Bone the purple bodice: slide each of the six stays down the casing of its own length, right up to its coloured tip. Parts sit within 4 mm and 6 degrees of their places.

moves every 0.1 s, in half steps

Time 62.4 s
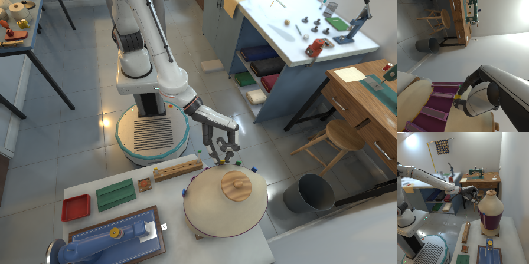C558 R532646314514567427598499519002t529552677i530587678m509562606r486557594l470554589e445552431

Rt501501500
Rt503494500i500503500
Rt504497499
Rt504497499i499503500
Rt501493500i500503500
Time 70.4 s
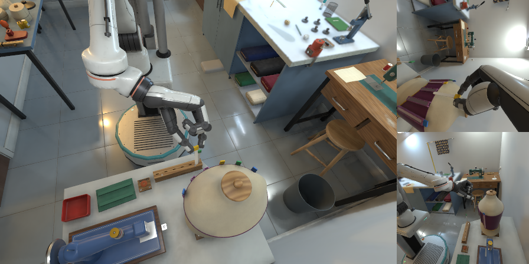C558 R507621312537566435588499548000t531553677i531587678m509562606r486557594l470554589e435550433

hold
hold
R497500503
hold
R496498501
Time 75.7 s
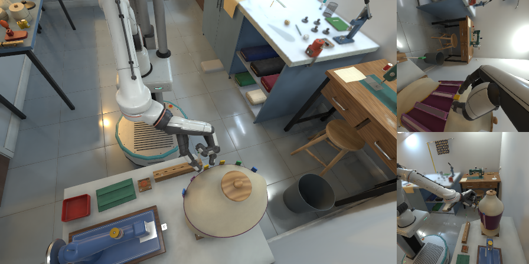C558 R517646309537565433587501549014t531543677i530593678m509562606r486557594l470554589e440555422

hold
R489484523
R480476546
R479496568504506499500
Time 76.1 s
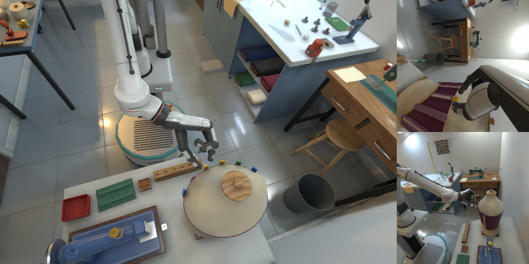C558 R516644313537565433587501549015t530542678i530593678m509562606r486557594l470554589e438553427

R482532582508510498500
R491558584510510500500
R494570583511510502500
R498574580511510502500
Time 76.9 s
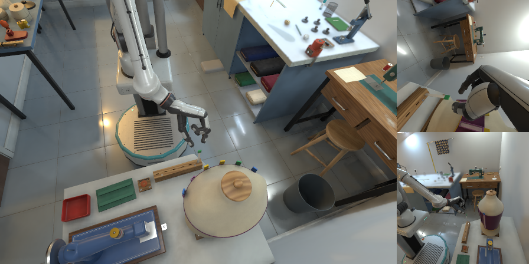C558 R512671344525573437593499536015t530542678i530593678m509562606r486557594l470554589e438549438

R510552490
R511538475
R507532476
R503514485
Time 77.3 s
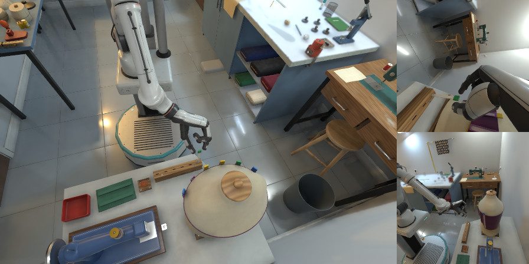C558 R515681341524574438593500536015t530542678i530593678m509562606r486557594l470554589e442552429

hold
R498496502
hold
hold
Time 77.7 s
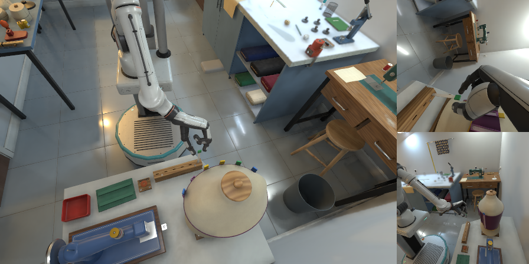C558 R515681340524574438593500536015t530542678i530593678m509562606r486557594l470554589e443553428

R498498500
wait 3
Rt499507500i501496500
hold
Rt500507500i501496500
Rt500506499i500495499
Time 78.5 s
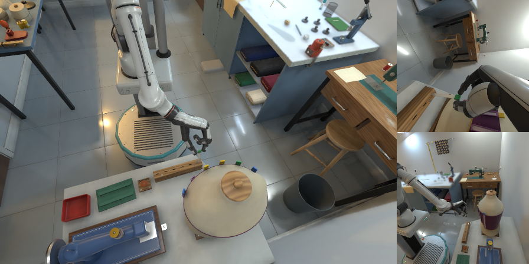C558 R515681340524574438593500536006t529549678i531589678m509562606r486557594l470554589e443553428

Ri500494499
Ri500494499
Rt501505499i500494498
Rt502508498
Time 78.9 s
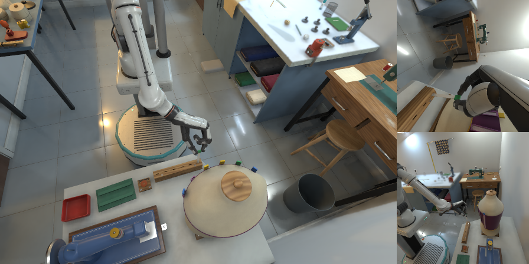C558 R515681340524574438593500536002t529550677i531585678m509562606r486557594l470554589e443553428

Rt502510498
Rt502510498
Rt502510498
hold
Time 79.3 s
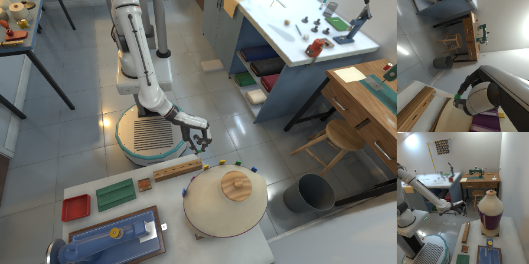C558 R515681340524574438593500536000t530554677i531587678m509562606r486557594l470554589e443553428

R498494500
R498472502
R498446500
R493424495502500498500
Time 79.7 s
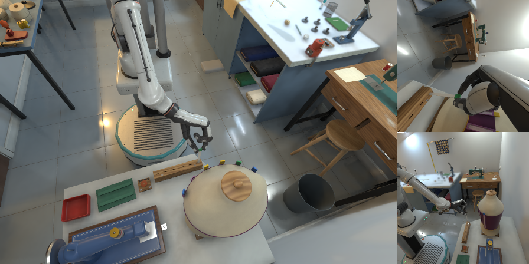C558 R515676340524574437593500536000t530554677i532588678m509562606r486557594l470554589e441551432

R487414489503500493500
R476410475503498487500
R464410461504496483500
R456414451504492481500
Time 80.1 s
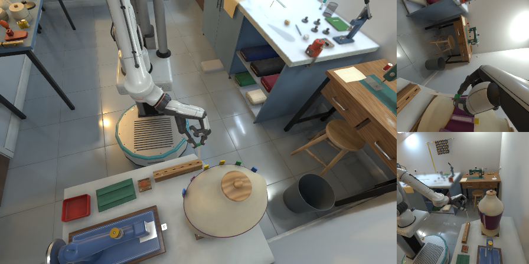C558 R512659336530573439593493537000t530554677i532588678m509562606r486557594l470554589e436549437

R451416446504490481500
R450416442502486483500
R450414442499484488500
R452416443496480491500
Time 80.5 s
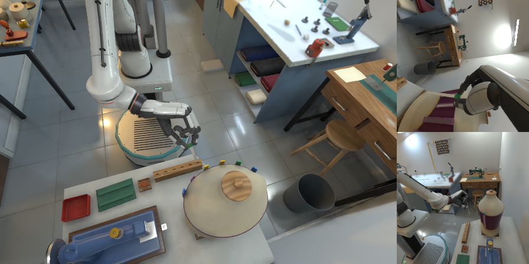C558 R502639323546570445586480546000t530554677i532588678m509562606r486557594l470554589e432550431

R452414443495476495500
R452416443492474500500
R457420446489474505500
R462428451487476507500
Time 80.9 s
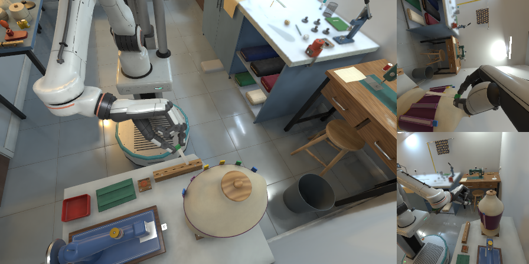C558 R493623313555567450578481560000t530554677i532588678m509562606r486557594l470554589e430555420

R472438457486478509500
R485450460484480512500
R502462463484482512500
R522486470490490509500
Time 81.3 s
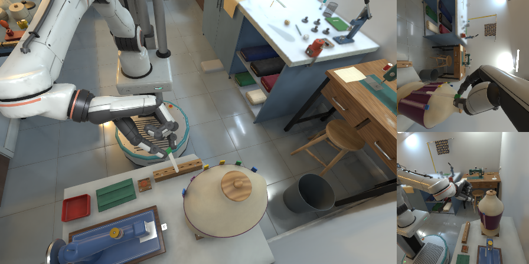C558 R489610302558566453566495575000t530554677i532588678m509562606r486557594l470554589e430562409

R532504478495496503500
R524508490
hold
hold
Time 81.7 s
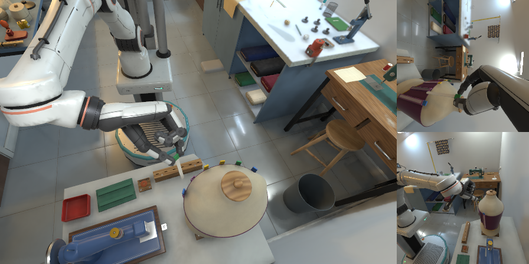C558 R494611299558567453565498576000t530554677i532588678m509562606r486557594l470554589e432565406

hold
hold
hold
hold
R512500506
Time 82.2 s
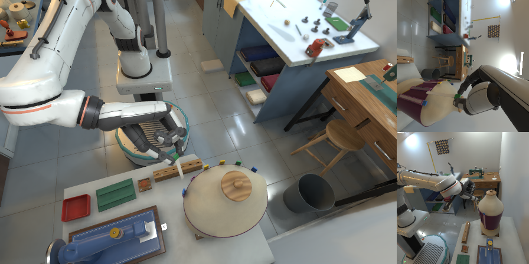C558 R494611299558566452565498576000t530554677i532588678m509562606r486557594l470554589e432565406

R523502509
R525502511
R521500510
R516500507
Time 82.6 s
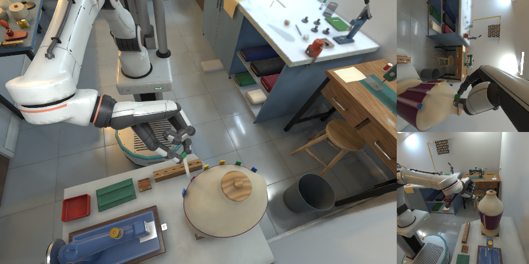C558 R499612301558566452565498576000t530554677i532588678m509562606r486557594l470554589e433564407

R511500504
R507500503
R505502503
R504504501
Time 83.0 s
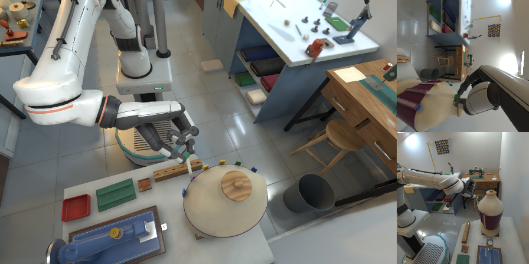C558 R501612301558566452565498576000t530554677i532588678m509562606r486557594l470554589e434564407

R504504501
R504502501
R504502501
R504502501
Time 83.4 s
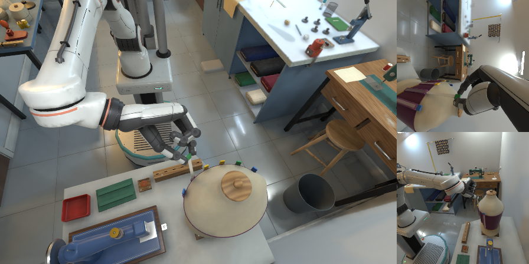C558 R502613301558566452565498576000t530554677i532588678m509562606r486557594l470554589e435564407

R504504501
R500504502
R496506501
hold
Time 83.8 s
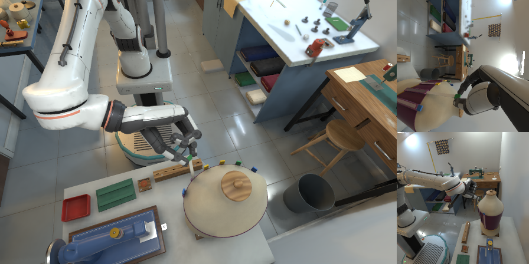C558 R503615301558566452565498576000t530554677i532588678m509562606r486557594l470554589e435564407

hold
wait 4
R497486505
R493474504
R478474501
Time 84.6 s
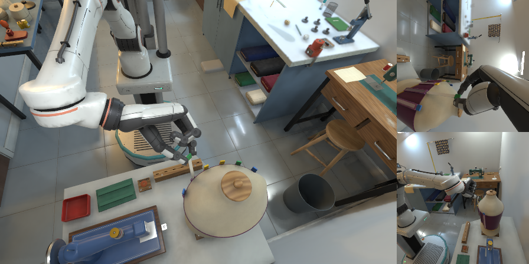C558 R502612301558566452565498576000t530554677i532588678m509562606r486557594l470554589e434564407

R465486498
R460494495
R466498495
R479500499
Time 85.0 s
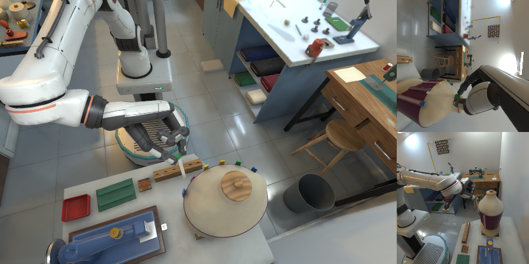C558 R495611300558566452565498576000t530554677i532588678m509562606r486557594l470554589e432565406

hold
hold
hold
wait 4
R509500504
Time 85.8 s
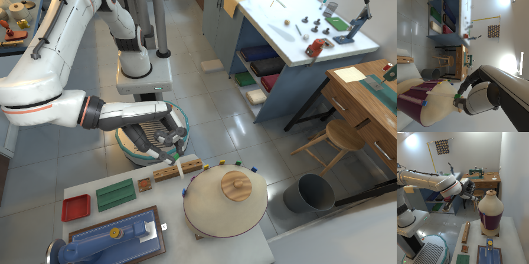C558 R494611299558566452565498576000t530554677i532588678m509562606r486557594l470554589e432565406

R520500508
R525500509
R523500509
R516502509
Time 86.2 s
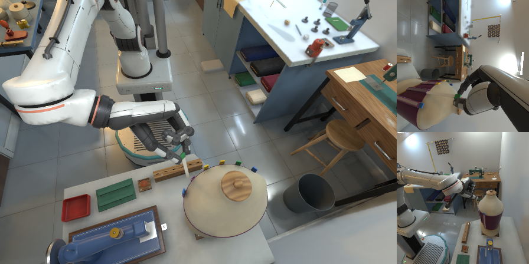C558 R499612301558566452565498576000t530554677i532588678m509562606r486557594l470554589e433564407

R510500506
R507500503
R504502501
R504504501
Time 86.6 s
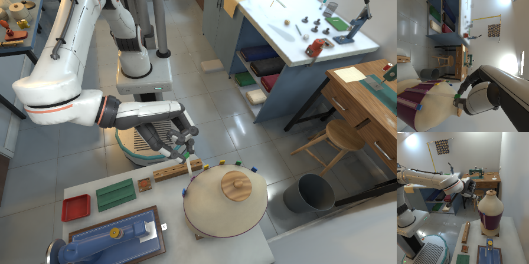C558 R501612301558566452565498576000t530554677i532588678m509562606r486557594l470554589e434564407

R504502501
R504502501
R504504501
R504504501
